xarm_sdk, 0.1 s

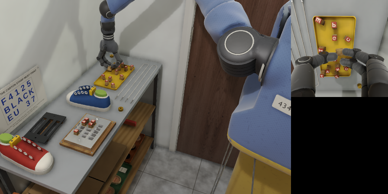R -74 -987 896, 1 0 -100, 21 -98 0, 8, tips 0 -17 158, 15 17 161, -15 12 159. Base. Camera 856 -39 1670, -64 -47 -60, -61 80 2
arm.set_servo_cartesian([-73.6, -986.8, 896.0, 179.8, -0.4, 12.2])
arm.set_gripper_position(46)
arm.move_thumb(0.0, -16.5, 158.2)
arm.move_index(15.2, 16.5, 160.6)
arm.move_middle(-15.2, 12.1, 158.6)
base.move(0.0, 0.0, 0.0)

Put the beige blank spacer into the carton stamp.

arm.set_servo_cartesian([-42.1, -964.1, 934.4, 180.5, -1.1, 26.2])
arm.set_gripper_position(32)
arm.move_thumb(0.0, -15.5, 157.8)
arm.move_index(15.2, 12.7, 158.7)
arm.move_middle(-15.2, 13.8, 159.7)
